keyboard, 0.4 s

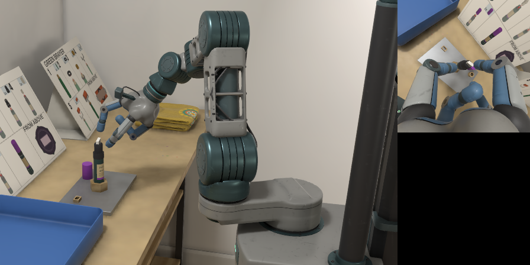R -198 591 1489, -61 79 8, 13 0 99, 46, tips 0 -33 158, 43 0 157, 0 32 158, 23 0 98. Base. Camera 761, 2 36 93, 100 -5 0

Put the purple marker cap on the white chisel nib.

> a42 f16 w66 k1 q25 j4 x1
